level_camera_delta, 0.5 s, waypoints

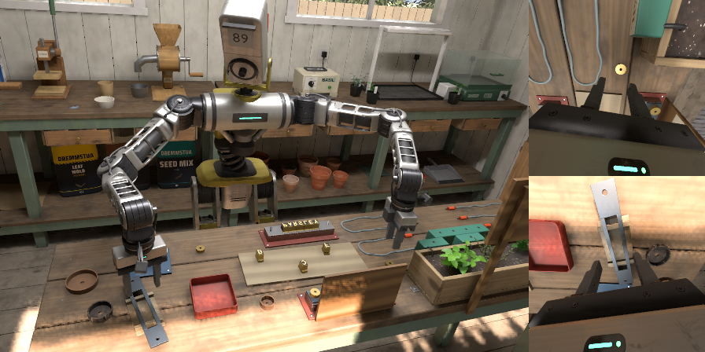R -232 704 685, 0 100 0, -85 0 -53, 56. L 448 698 924, 4 100 1, 12 0 -99, 40. Base. Camera 1616, 4 48 87, 100 -9 0

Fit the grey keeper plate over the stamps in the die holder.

R500506500500500500500 L510540492499481504500 B500500500
